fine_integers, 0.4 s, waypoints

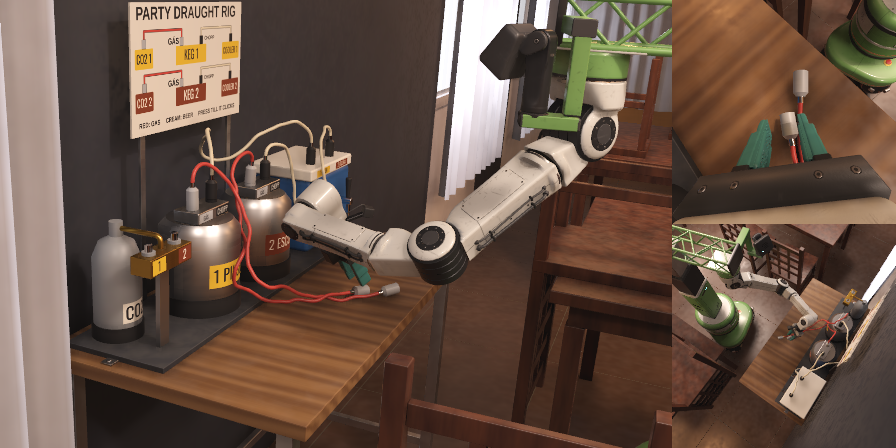R 751 -125 50, -38 -36 -85, -68 73 0, 38. Camera 591 1581 696, 12 -95 -29, -99 -14 6
75136,-12544,5032,9588,-24275,2789,3789

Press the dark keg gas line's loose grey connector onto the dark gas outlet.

75736,-13696,3516,9585,-24283,2783,3789
